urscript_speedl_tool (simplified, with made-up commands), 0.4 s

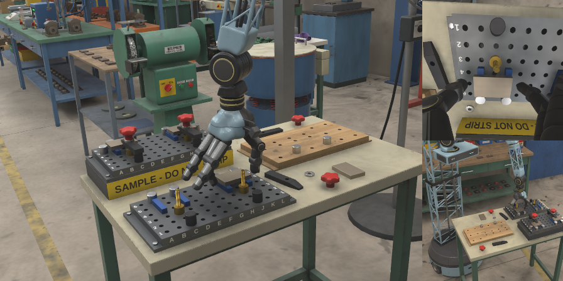R 29 511 1121, -2 100 3, -87 0 -49, 101, tips 0 -63 176, 30 123 159, 0 61 178, -30 122 159. Camera 570, -2 35 94, 100 6 0

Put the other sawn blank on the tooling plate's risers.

speedl(in_tool([0.004, -0.036, -0.080, 0.00, 0.00, -0.17]), a=5)
rq_move(104)
set_thumb([0.000, 0.017, 0.000])
set_index([0.000, 0.002, -0.002])
set_middle([0.000, -0.012, 0.000])
set_ring([0.000, 0.000, 0.000])
